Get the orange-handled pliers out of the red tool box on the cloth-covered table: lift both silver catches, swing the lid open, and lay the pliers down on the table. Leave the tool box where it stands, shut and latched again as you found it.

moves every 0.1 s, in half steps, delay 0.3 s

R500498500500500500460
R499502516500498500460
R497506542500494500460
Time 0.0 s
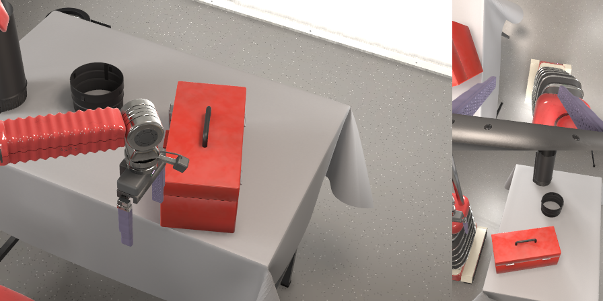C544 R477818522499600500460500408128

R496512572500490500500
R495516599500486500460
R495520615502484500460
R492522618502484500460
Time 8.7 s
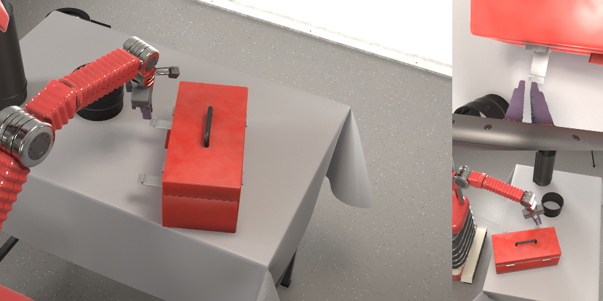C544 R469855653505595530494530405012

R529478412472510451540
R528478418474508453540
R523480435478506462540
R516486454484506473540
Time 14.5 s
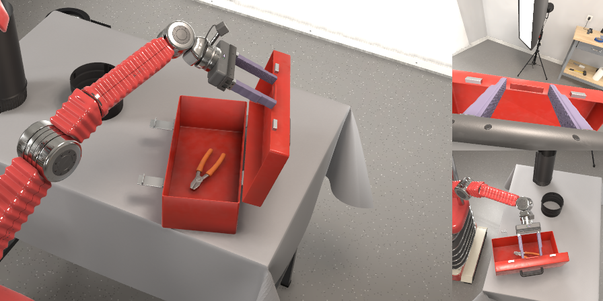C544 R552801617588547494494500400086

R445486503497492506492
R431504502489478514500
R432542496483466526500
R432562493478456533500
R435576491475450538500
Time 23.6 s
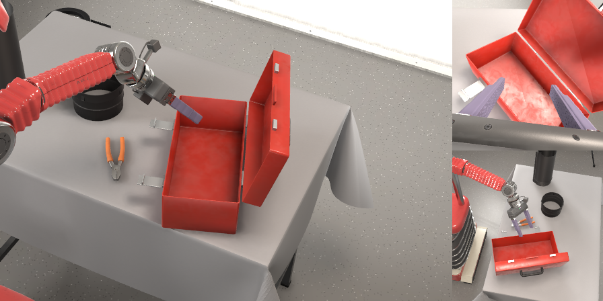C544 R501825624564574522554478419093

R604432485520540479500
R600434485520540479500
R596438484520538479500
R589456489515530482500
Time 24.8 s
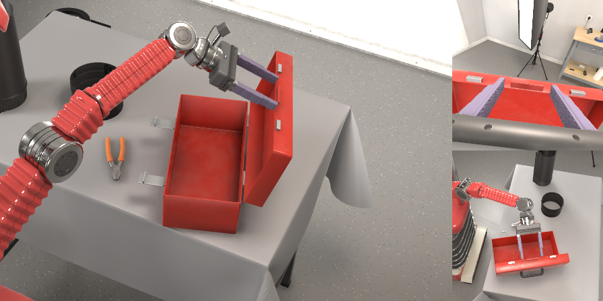C544 R553801617588547494494500400093

hold
hold
hold
hold
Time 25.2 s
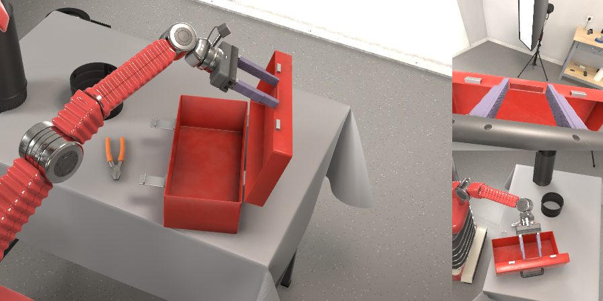C544 R553801617588547495494500400072

hold
R480496499499500504500
R453490500501500506500
R424486503500500510500
R412490505500500512500
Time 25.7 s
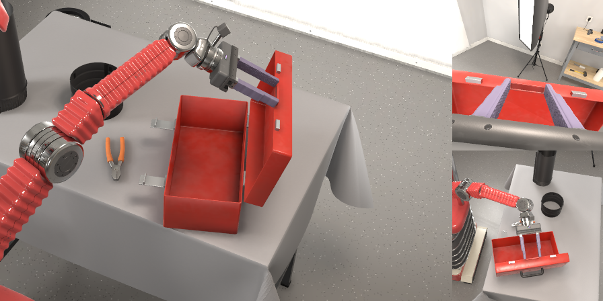C544 R553801617588547495494500400070

R440494506501500508500
R478498500
R498502500
hold
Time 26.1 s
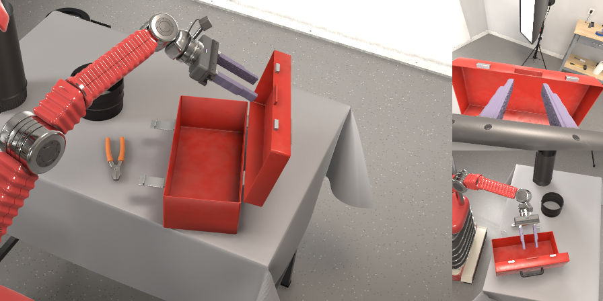C544 R538799618585552495494500400057

hold
R518496499501500496536
R539494497499500494500
R552496495499500494500
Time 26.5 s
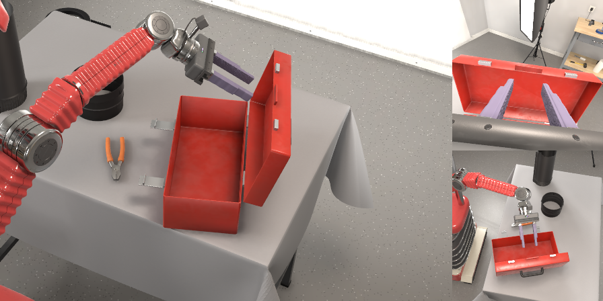C544 R537799618585553495494500400057

R551494497499500492500
R549496496499500492500
R541500499
R533506499
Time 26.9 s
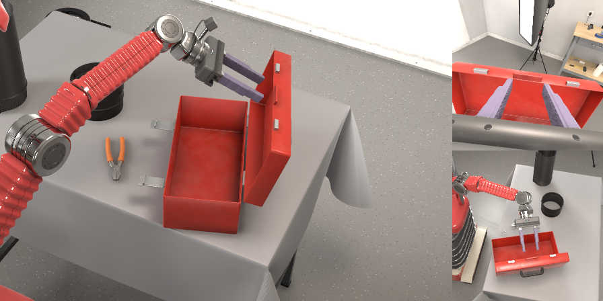C544 R545799617586550494494500400066

R525512498500500498500
hold
R502500500
hold
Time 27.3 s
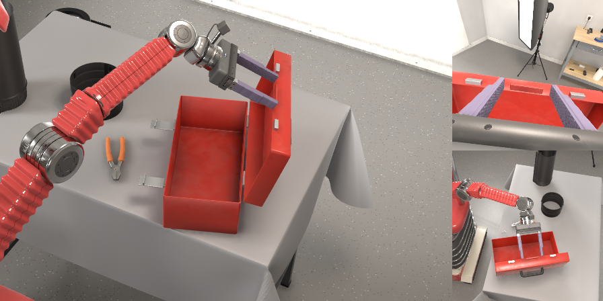C544 R553800617588548494494500400093

R500498500500500500464
hold
hold
hold
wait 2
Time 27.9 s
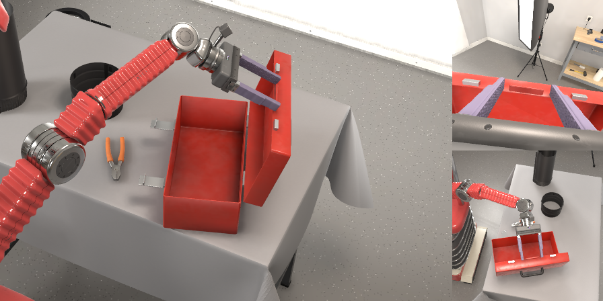C544 R554801617588547494494500400093

hold
hold
hold
hold
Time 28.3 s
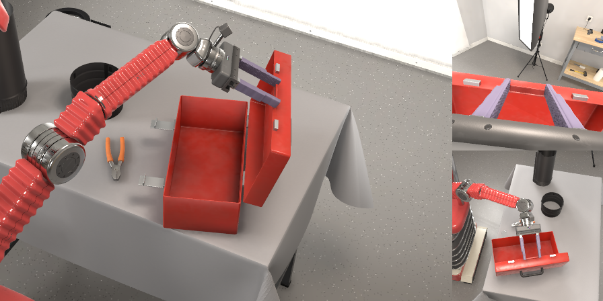C544 R554801617588547495494500400070

R478492500500500502500
R451488502501500506500
R420488505500500512500
R404492506502500514500
R393502506501500516500
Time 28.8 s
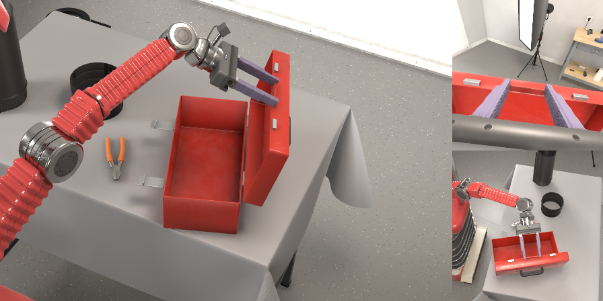C544 R551800617588547495494500400070

R391512506501500516500
R395522507501500516500
R398532505501500516500
R404542506501500516500
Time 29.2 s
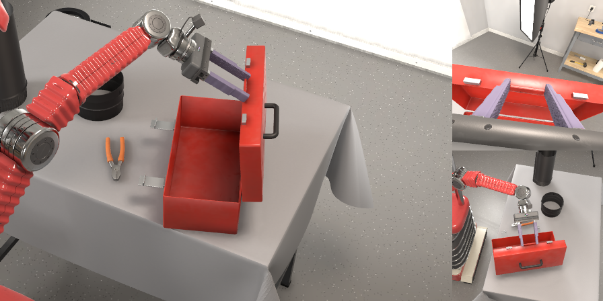C544 R532799618584554495494500400070

R410550505501500516500
R416560504501500516500
R422566505502500514500
R430574506502500514500
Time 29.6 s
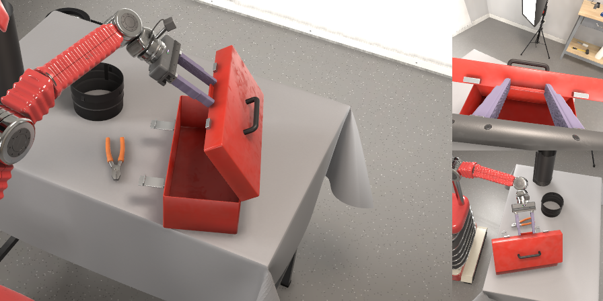C544 R511807620578562495494500400070

R436580505502500514500
R446586505501500516500
R455590504502500514500
R467590503501500516500
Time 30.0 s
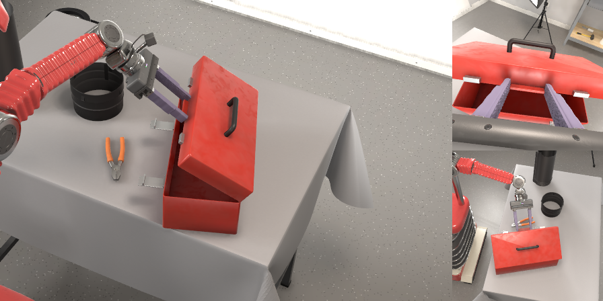C544 R495823620572570495494500400070

R479582503501500516500
R490560500502500513500
R496540499501500508516
R500516500
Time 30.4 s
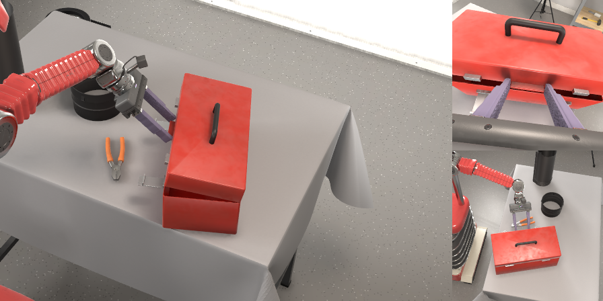C544 R487842621565575496494500400070

R502504500
hold
hold
hold
hold
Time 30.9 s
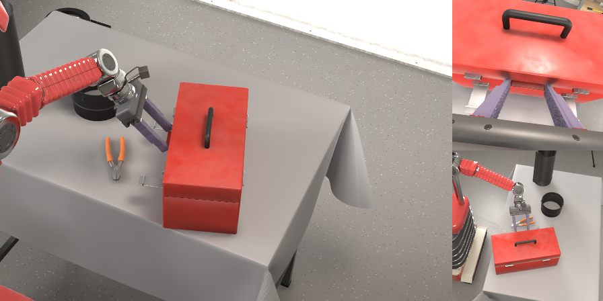C544 R485849621562578496493500400070

hold
hold
hold
R485480504502500500500
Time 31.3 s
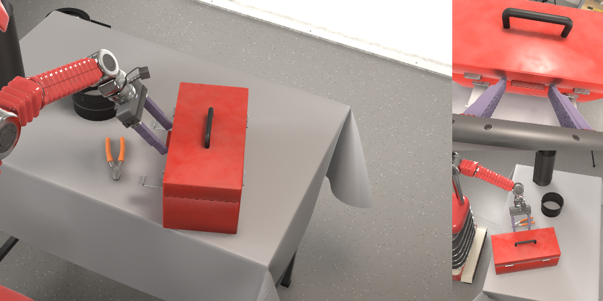C544 R485850621562579496493500400086

R467466513502498500460
R452482543508496503460
R447514570513492508460
R449540587515490509500
R456552590517488509460
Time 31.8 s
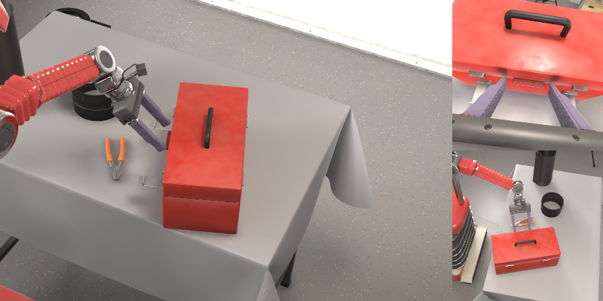C544 R482846622561579497494501400086

R458556590516488511460
R463552587516490511460
R468544570515492509460
R480530547511494506500
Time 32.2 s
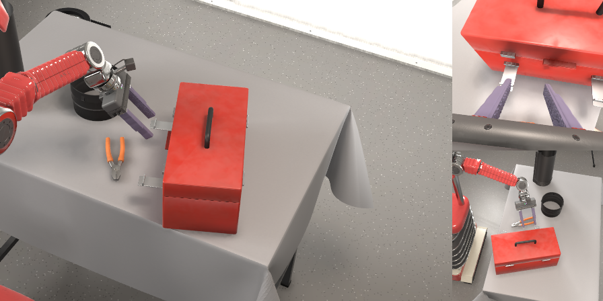C544 R471853639556582508500510401062

R490512525
R496504510502498500500
hold
hold
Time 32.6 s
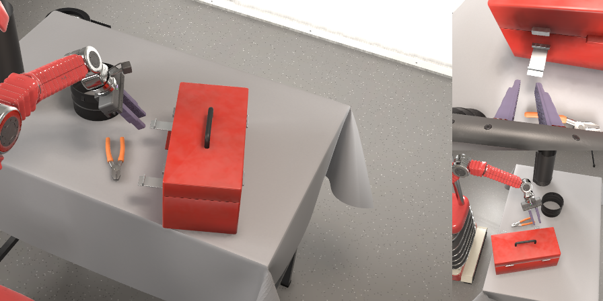C544 R465863653551584519504520402026

hold
hold
R517510497
R533514496
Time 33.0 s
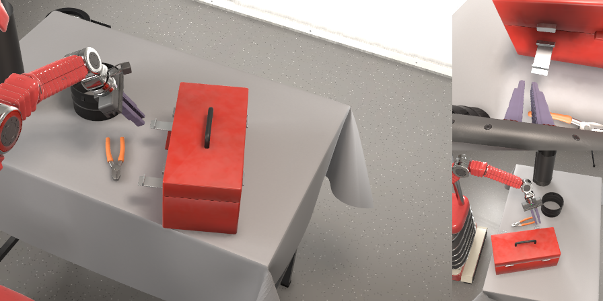C544 R464864654550584521505521402013

R536486494
R529444497
R533426496
R541428495
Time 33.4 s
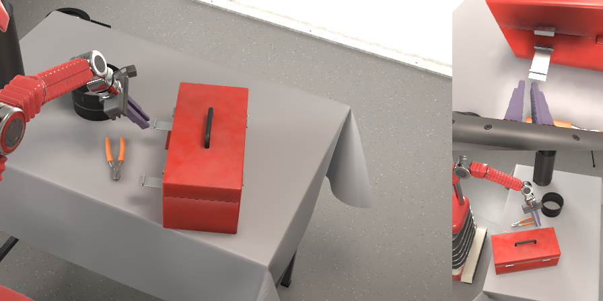C544 R469865654550584520505521402013

R543436495
R539442498
R539452497
R535466498
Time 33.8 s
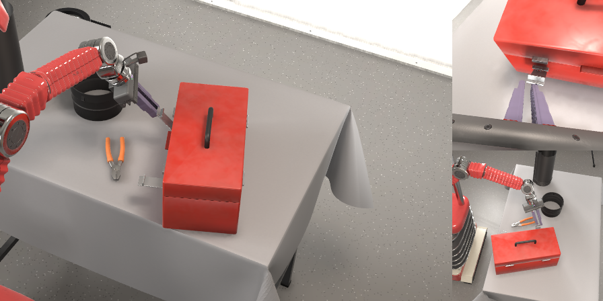C544 R476851653550584521505521402013

R523490498
R510508500
R508508499
R510506500
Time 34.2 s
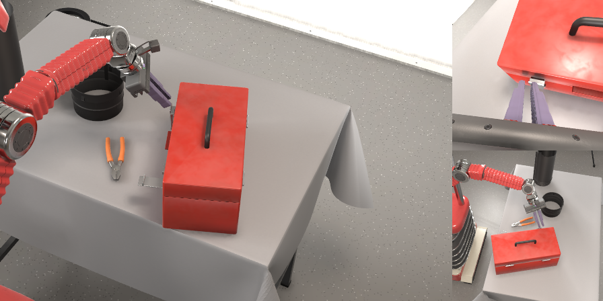C544 R483843653550584521505521402013

R510506500
hold
hold
R493486495
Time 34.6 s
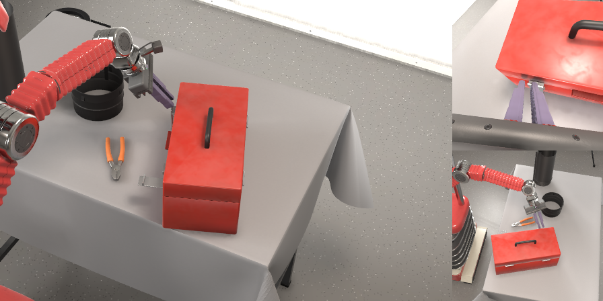C544 R485844653550584521505521402013

R480472486498500500500
R460488459492504501500
R445520430486508502500
R446538410486510502500
R451542404487508502500
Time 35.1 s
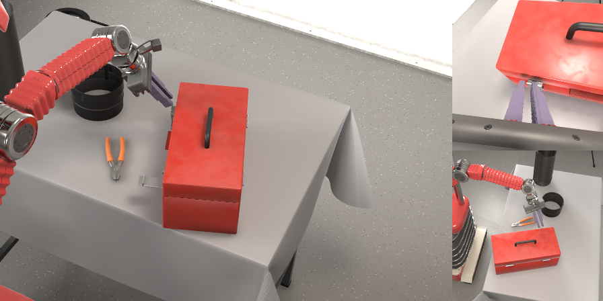C544 R483841651550584520505520402013

R460544400487506502500
R465544399489506502500
R469546397491506503500
R471544398492504501500
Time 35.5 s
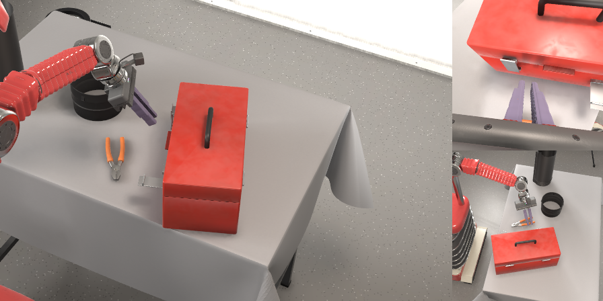C544 R473848634550586509500511401013

R470542400492504501500
R472540404492504501500
R477532423493504503500
R485522447496504501500
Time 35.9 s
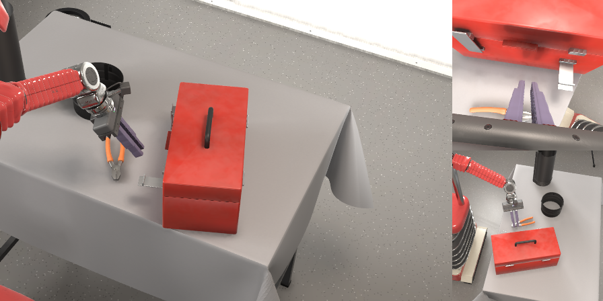C544 R467856615550586503496506400013

R493512472
R498502489
R498498498498500502500
R500498500
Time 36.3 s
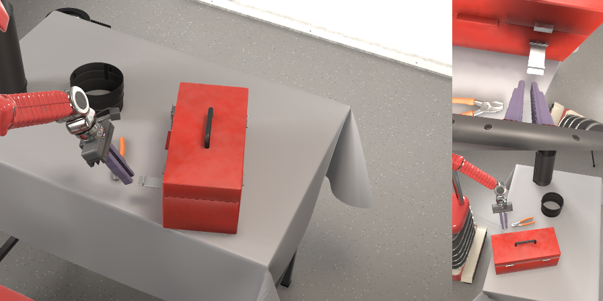C544 R461865596550586498494501400013

hold
R504500501
R519508497
R533510496
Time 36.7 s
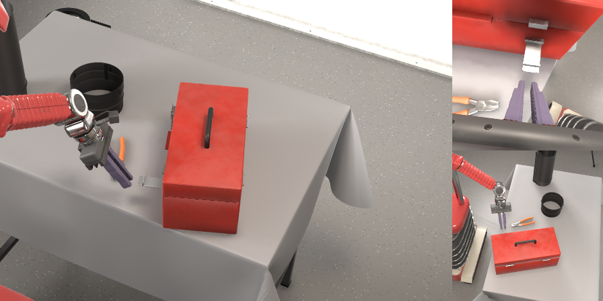C544 R461865594550587497494500400013

R535480496
R531444497
R533426496
R539428497
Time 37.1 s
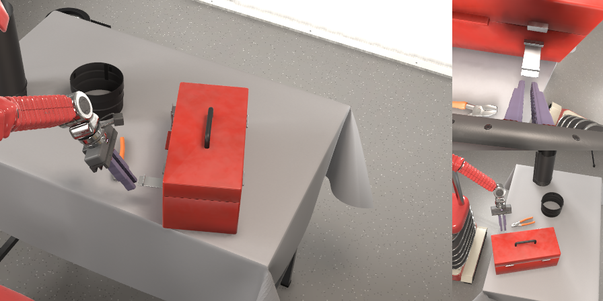C544 R464867594550587496493500400013

R541436497
R541442497
R539452497
R535466498
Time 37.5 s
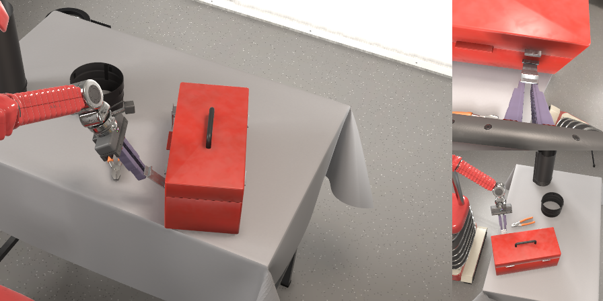C544 R472854593549587497494500400013

R522488500
R510508500
R506510499
R511510498
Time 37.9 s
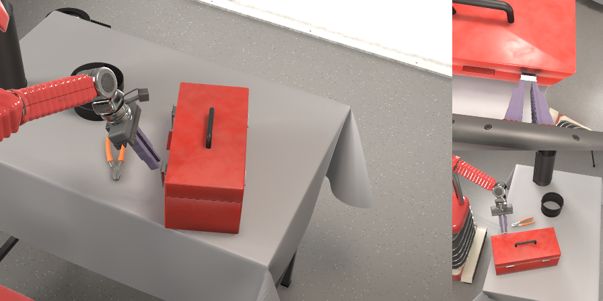C544 R480844593549587497494500400013

hold
hold
hold
hold
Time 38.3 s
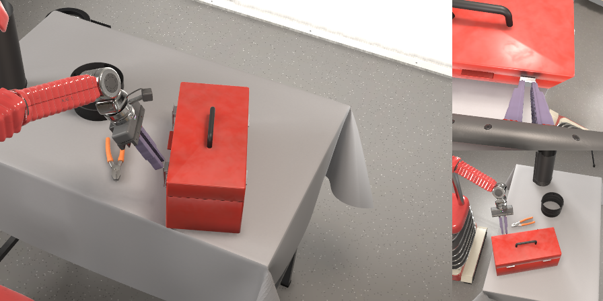C544 R482845593550587497494500400013

R494484499500500500540
R478462496500500500540
R447444491500500500540
R419442484500500500540
R406442478500500500540
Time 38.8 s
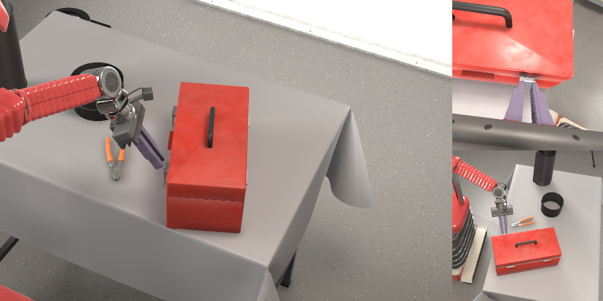C544 R482843593550586497494500400013

R409448476500500502540
R426458481500500502540
R445470487500500502540
R471484493500500502540
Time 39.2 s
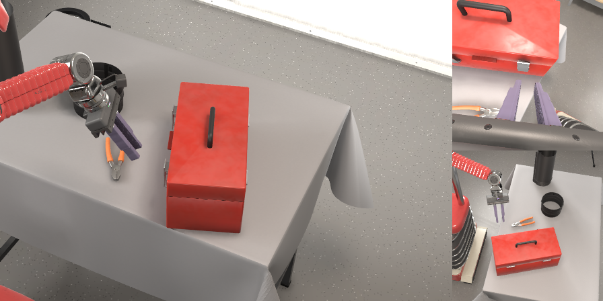C544 R465831589551586497494501400032

R490494498500502502536
hold
R500498500500500500500
hold
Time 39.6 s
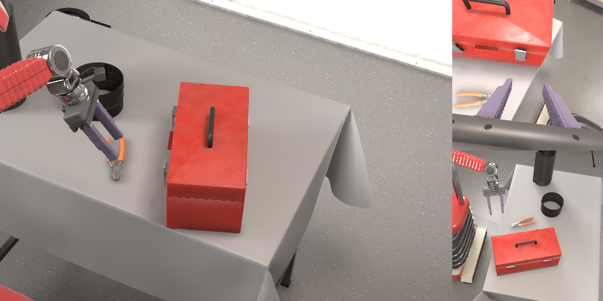C544 R456826586550587498494501400068

hold
hold
hold
hold
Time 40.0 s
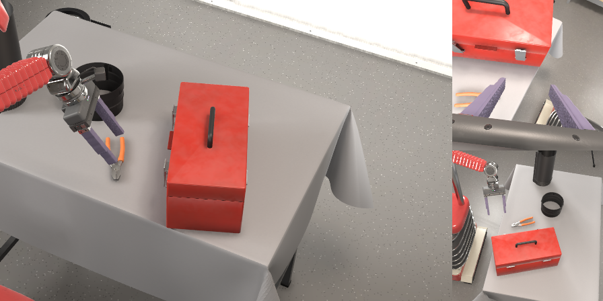C544 R456826587550587497494501400090

hold
hold
hold
hold
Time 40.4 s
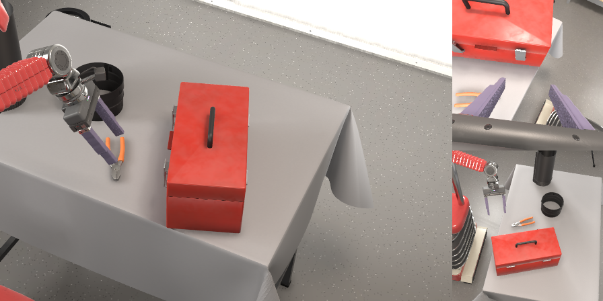C544 R456826587550587497494501400090

hold
hold
hold
hold
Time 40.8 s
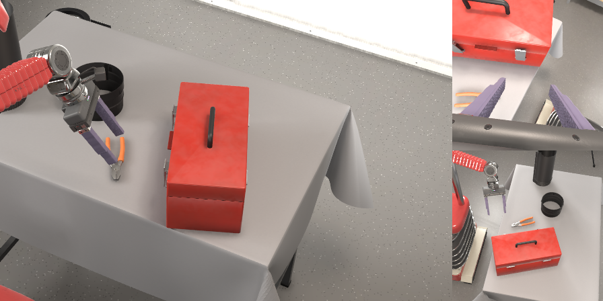C544 R456826587550587497494501400090

done
